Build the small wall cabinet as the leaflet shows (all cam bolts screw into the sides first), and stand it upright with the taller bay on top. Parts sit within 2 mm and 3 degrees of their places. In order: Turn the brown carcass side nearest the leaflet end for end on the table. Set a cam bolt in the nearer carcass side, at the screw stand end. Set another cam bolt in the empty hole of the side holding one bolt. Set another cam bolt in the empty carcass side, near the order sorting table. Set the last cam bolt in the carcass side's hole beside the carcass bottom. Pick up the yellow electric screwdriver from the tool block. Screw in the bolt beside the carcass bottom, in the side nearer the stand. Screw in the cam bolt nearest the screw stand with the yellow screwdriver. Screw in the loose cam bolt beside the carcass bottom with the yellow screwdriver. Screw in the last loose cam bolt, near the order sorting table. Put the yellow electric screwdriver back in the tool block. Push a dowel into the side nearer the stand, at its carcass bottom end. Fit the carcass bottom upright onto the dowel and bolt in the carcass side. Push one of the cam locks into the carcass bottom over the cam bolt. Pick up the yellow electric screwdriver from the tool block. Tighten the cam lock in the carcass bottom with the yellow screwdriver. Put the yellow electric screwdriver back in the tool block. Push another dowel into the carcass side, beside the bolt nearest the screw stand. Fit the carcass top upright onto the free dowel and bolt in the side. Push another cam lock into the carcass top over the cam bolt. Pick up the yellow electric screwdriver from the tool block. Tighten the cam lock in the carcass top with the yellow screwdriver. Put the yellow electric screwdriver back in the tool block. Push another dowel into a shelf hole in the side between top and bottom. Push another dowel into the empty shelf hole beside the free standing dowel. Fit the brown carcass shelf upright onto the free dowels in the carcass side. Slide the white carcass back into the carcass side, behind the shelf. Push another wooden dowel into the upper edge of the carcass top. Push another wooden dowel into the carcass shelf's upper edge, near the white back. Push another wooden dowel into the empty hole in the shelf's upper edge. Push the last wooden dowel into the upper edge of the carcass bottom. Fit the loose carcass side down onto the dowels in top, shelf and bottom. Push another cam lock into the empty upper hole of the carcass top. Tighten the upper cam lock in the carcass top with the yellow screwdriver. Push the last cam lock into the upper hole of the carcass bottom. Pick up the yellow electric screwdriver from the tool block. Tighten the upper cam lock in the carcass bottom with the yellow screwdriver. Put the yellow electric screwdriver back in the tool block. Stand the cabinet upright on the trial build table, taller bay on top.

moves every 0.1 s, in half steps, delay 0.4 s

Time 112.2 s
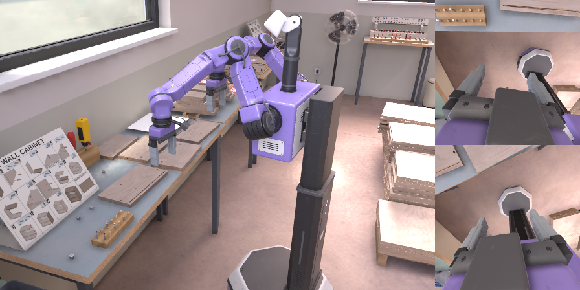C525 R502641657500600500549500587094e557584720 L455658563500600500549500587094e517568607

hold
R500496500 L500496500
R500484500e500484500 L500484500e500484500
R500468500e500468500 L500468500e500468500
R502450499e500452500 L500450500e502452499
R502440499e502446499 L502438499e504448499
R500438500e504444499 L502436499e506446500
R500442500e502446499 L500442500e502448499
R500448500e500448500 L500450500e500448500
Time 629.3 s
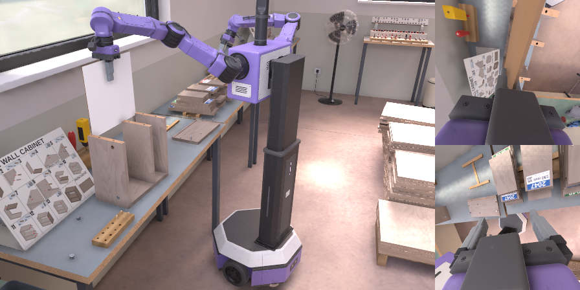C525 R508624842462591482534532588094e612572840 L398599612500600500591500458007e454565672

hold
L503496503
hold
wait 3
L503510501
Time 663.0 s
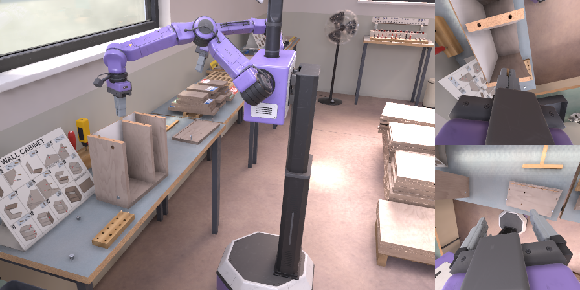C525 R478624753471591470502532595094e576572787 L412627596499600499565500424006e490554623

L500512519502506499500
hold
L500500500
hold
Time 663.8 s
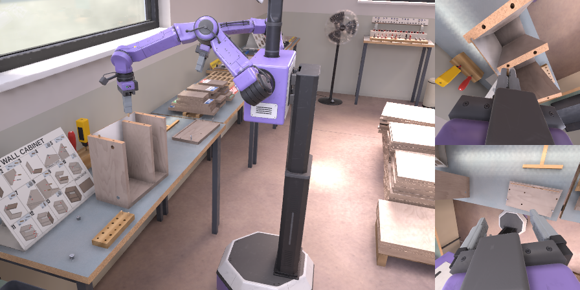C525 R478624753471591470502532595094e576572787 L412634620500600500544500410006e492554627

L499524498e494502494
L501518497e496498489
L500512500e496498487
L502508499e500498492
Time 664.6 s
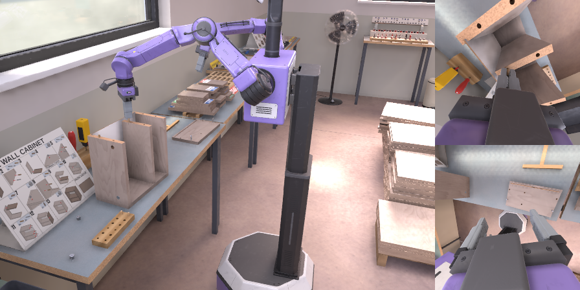C525 R478624753471591470502532595094e576572787 L412640620500600500544500410006e490555625

L499508498
L499514498
L499518498500500500513
hold
hold
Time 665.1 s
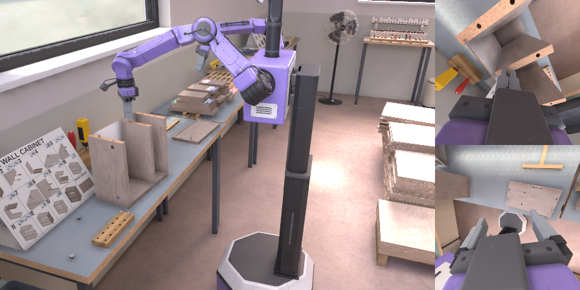C525 R478624753471591470502532595094e576572787 L412640620500600500544500410006e490555625

L498502501
L500498500
L501482502
L500468500
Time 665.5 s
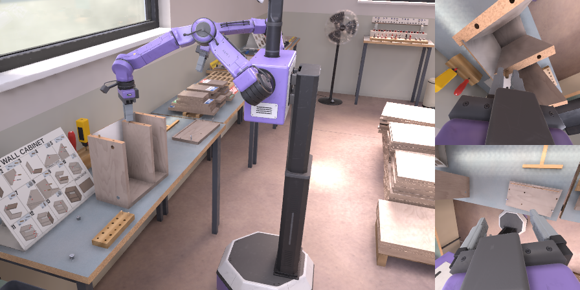C525 R478624754471591470502532595094e576572787 L412643620500600500544500410019e489555625

L500464500
L502472499
hold
L500494500
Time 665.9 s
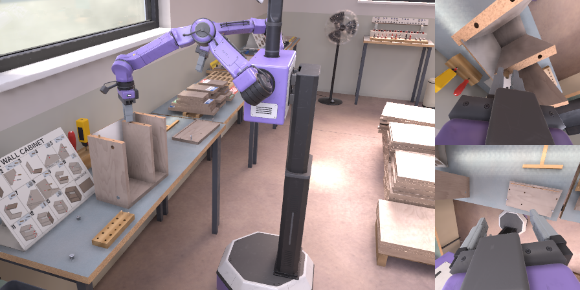C525 R478624753471591470502532595094e576572787 L412642620500600500544500410019e489555625

hold
L500500500500500500481
hold
hold
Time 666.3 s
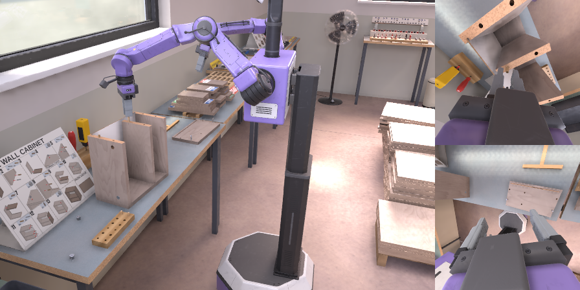C525 R478624753471591470502532595094e576572787 L412637620500600500544500410019e491553624

hold
L500502500
L500514500
L500528500
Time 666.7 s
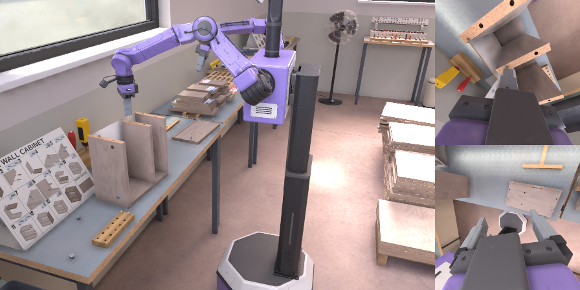C525 R478624753471591470502532595094e576572787 L412637620500600500544500410000e491553624

L500534500
L499530498
L499528498
L499526498
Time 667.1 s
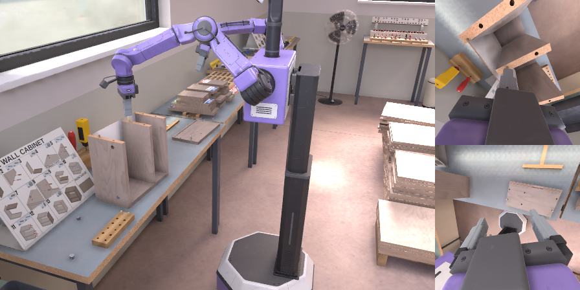C525 R478624753471591470502532595094e576572787 L412638620500600500544500410000e491553624

L499522498
hold
hold
hold
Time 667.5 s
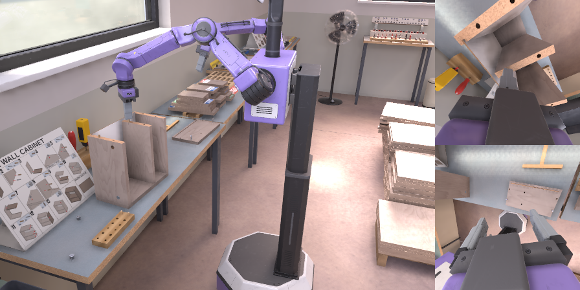C525 R478624754471591470502532595094e576572787 L412641620499600500544500410000e489555625

L500482500e508496506
L500444500500500500500
L498394501
L503358501
L504342501e529468480
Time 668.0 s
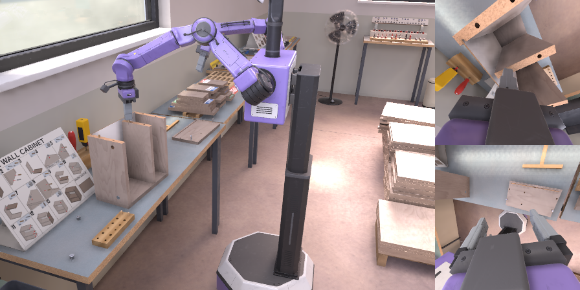C525 R478624754471591470502532595094e576572787 L412642620499600500544500410000e489555625

L504340501e523474480
L499342498e511482476
L498344494499498498519e502488468
L500346481499494498500e491496459
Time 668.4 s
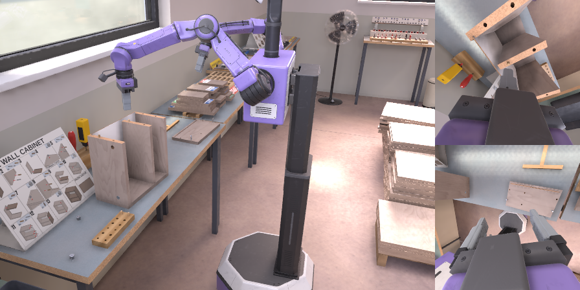C525 R477624753471591470502532595094e576572787 L412624620499600500544501410000e495549623

L506352458500488500500e484502450
L511374423500476500500e484502442
L515404388500466500500e486500435
L517438360499458498500e493496433
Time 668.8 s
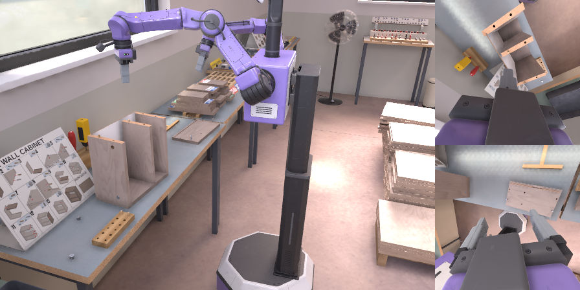C525 R478624754471591470502532595094e576572787 L412600620499600500544500410000e497547619

L516466346501452497500e499496431
L519486341501450497500e502498432
L520498343500450500500e500502435
L520512345500452500500e502506439
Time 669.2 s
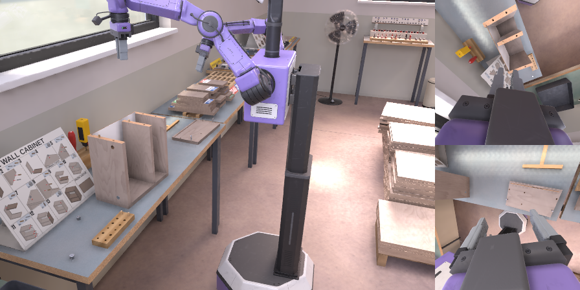C525 R478624754471591470502532595094e576572787 L414575606499600500557500418019e494546607

L520530349498452501500
L518558358499456498500
L515586374499460498500
L511614402499470498500
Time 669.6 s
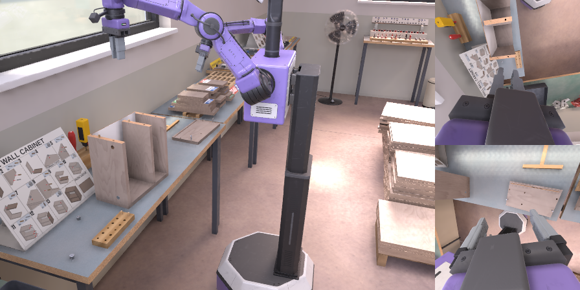C525 R478624753471591470502532595094e576572787 L417572582499600500576501435019e495546598

L508634432498478501500
L505648463e498500513
L503656482e489504518
L500660494498498501500e478512517
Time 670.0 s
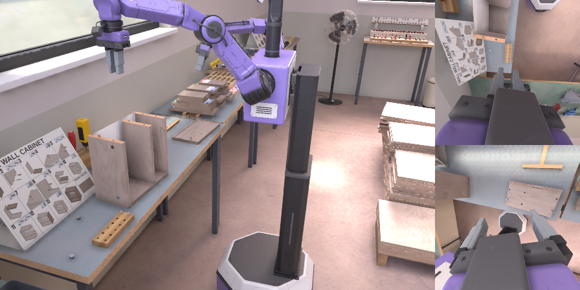C525 R478624753471591470502532595094e576572787 L420581557500600501591500458019e495547589

L499660498e472520511
L499660498e468528506
L500660500e463536501
L500658500e458544494
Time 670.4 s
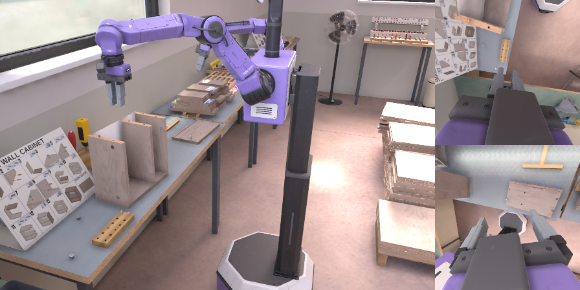C525 R478624753471591470502532595094e576572787 L421605548500600500595500468019e495548589

L500658500e455552491
L500658500e454560487
L500658500e453568483
L500658500e452576482
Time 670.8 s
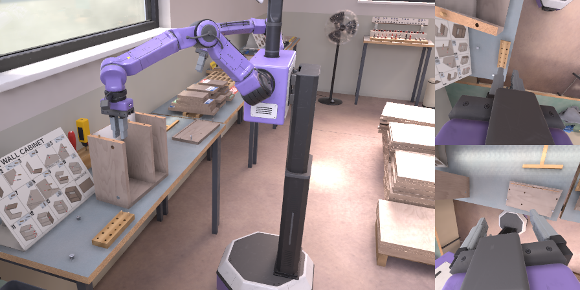C525 R478624753471591470502532595094e576572787 L421633548500600500595500468019e489552590

L500658500e456584480
L498648501e460588481
L498636501e467588481
L498612501e474578485
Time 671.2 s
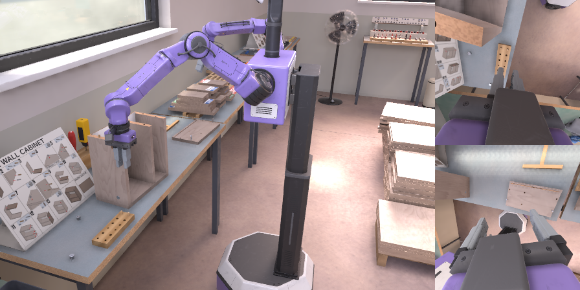C525 R478624753471591470502532595094e576572787 L421661548501600500595499468019e481563587

L498590501
L498556501
hold
hold
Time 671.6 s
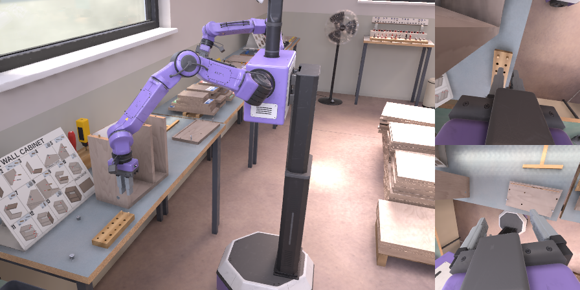C525 R478624753471591470502532595094e576572787 L421690547501600500595499468019e472581583

hold
hold
hold
L501514502
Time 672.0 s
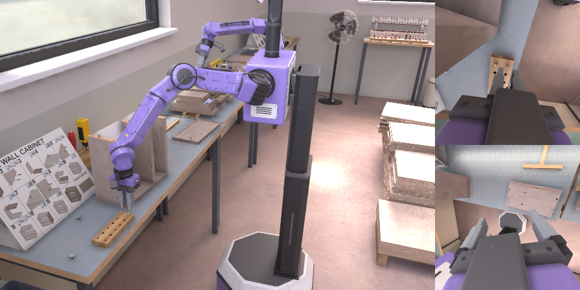C525 R477624753471591470502532595094e576572787 L421700547500600500595500468019e471587582

L501528504
L501536504
L501534502
L500530500
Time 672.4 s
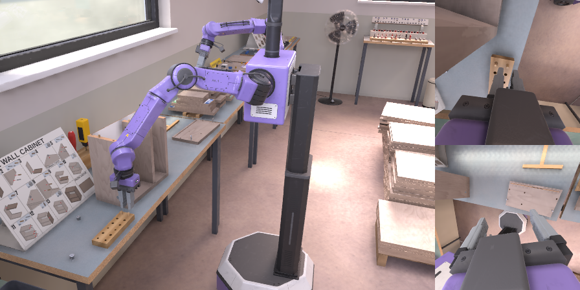C525 R478624753471591470502532595094e576572787 L421700547500600500595500468019e471587582

L500528500
L500518500
hold
hold
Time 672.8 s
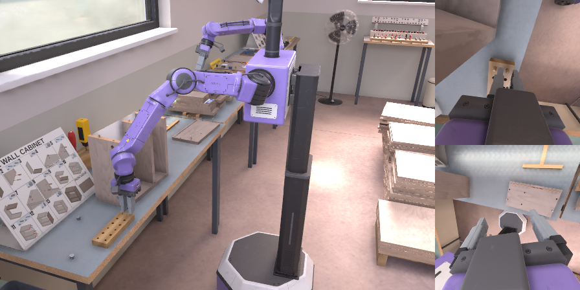C525 R478624753471591470502532595094e576572787 L422706548500600500595500468019e470592582

L500500500500500500481
hold
hold
hold
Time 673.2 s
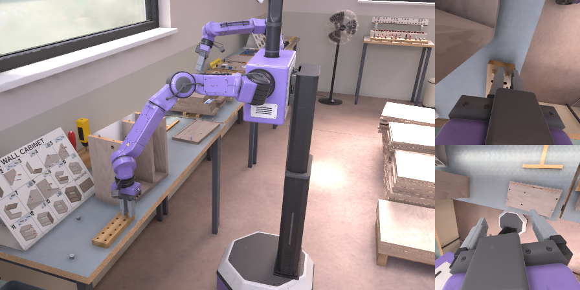C525 R478624753471591470502532595094e576572787 L422709548500600500595500468019e470594581

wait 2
L504466499
L513430494
L538396486e526396504
L564382478e540380502
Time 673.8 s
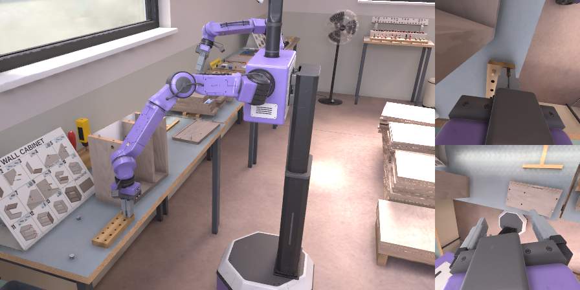C525 R478624753471591470502532595094e576572787 L421709548500600500595500468006e470594581

L572368477e552374505
L561358481e560380510
L539348485e562394523
L519344494e560408529
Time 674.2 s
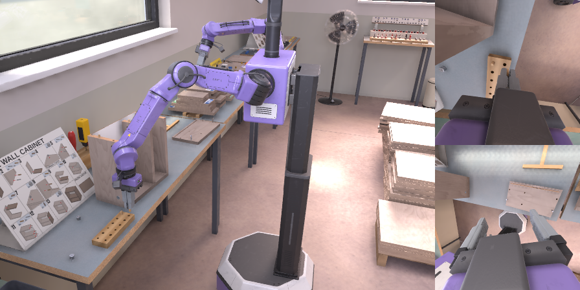C525 R477624753471591470502532595094e576572787 L425697546499600500595500468006e472584581

L507340502501502497500e557420534
L502342512499506498500e556428539
L497352539500514500500e557436547
L495370571500524500500e557442555
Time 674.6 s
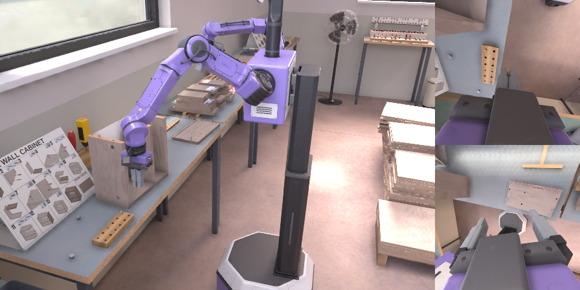C525 R478624753471591470502532595094e576572787 L434672543499600500595501468006e482563583

L493404609501536497500e550452564
L489436638501544497500e543462568
L488468655499550498500e534474567
L488486661500552500500e531482564
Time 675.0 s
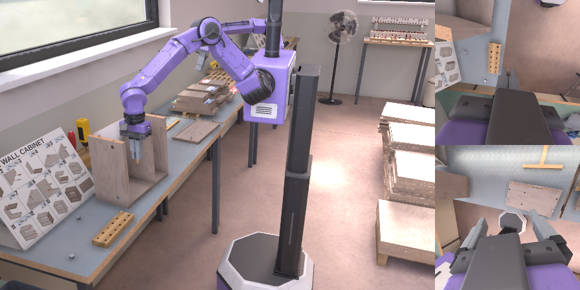C525 R478624753471591470502532595094e576572787 L435645547499600500593501464006e492549590

L488496661500554500500e523488560
L488498661502554499500e517494555
L489500657502552499500e512498551
L490502648502548499500e508504546
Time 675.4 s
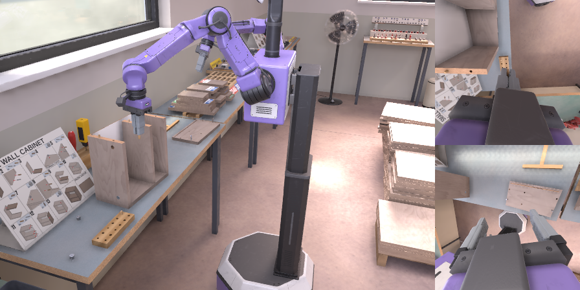C525 R478624753471591470502532595094e576572787 L433634570500600499581500441006e500542601

L490502623502540499500
L492500593502530499500
L497500556502518499500
hold
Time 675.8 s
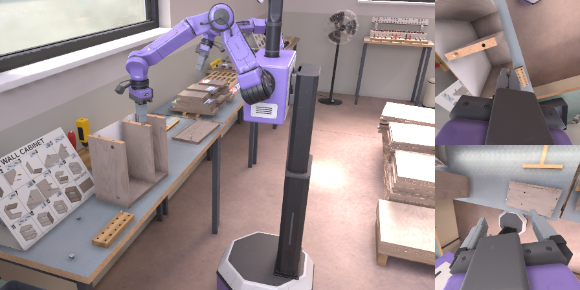C525 R478624753471591470502532595094e576572787 L431634600499600500556500417006e504541614

hold
hold
hold
L496514501
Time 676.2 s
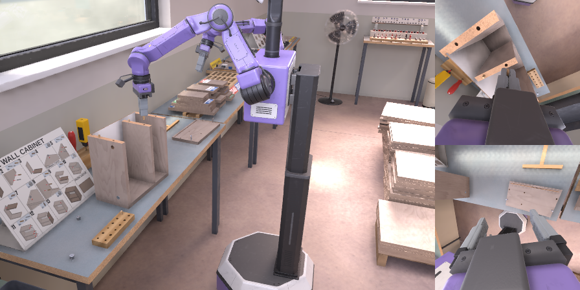C525 R478624754471591470502532595094e576572787 L430634612500600500544500410006e505541617

L496526499
L496532499497500499500
L497526499
L498520501
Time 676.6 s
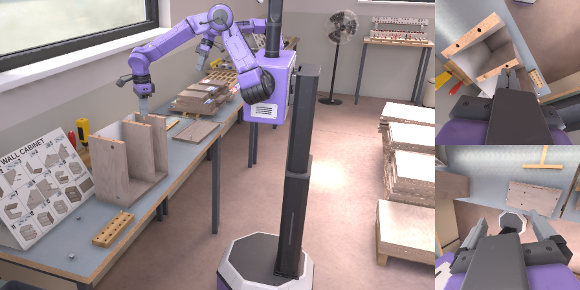C525 R478624753471591470502532595094e576572787 L430634612500600500544501410006e505541617

L500514500
hold
hold
hold
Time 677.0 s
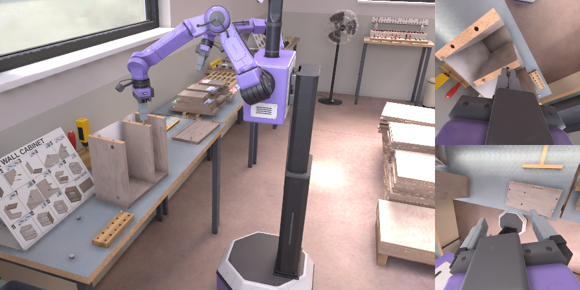C525 R477624753471591470502532595094e576572787 L429639612500600499544499410006e502543617

hold
hold
hold
L498504501501500502500
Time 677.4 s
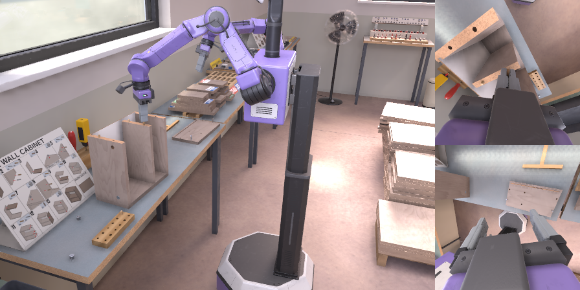C525 R478624753471591470502532595094e576572787 L429640612500600499544499410006e501543617

L497508499503500501500
L498514501
L498518501502500499513
L498516501
L497512499500500500500
hold
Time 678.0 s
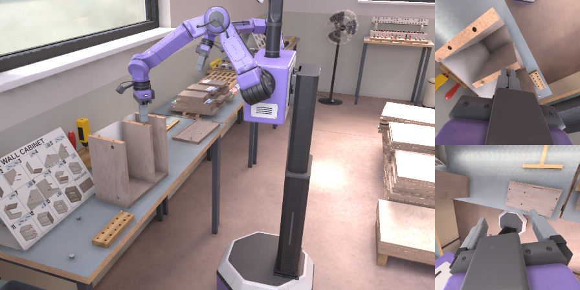C525 R478624753471591470502532595094e576572787 L429641612500600500544500410006e501543617

L502496499
L503482501e508496506
L502468499e514492506
L500466500
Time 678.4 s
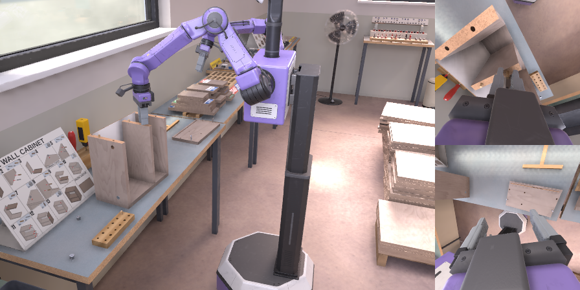C525 R477625753471591470502532595094e576572787 L429643612500600500544500410019e500544617

L500472500
L500484500
hold
hold
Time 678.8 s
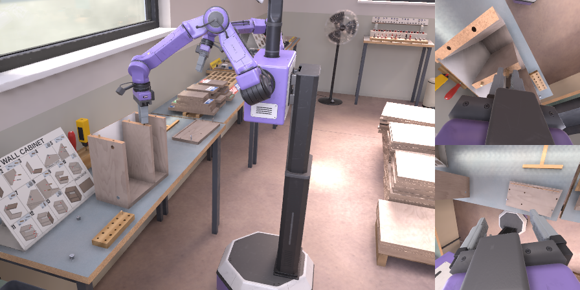C525 R478624753471591470502532595094e576572787 L429641612500600500544500410019e501543617

L500500500500500500481
hold
hold
hold
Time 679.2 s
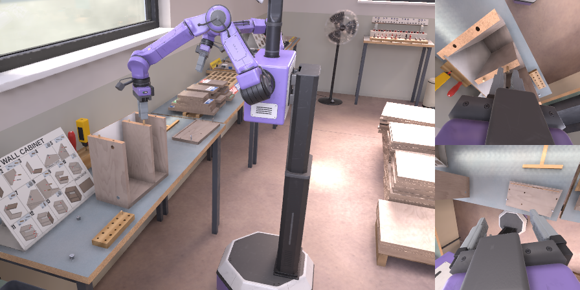C525 R478624753471591470502532595094e576572787 L429637612500600500544500410019e503542617

L500502500
L500514500
L500528500
L500532500
L499528498
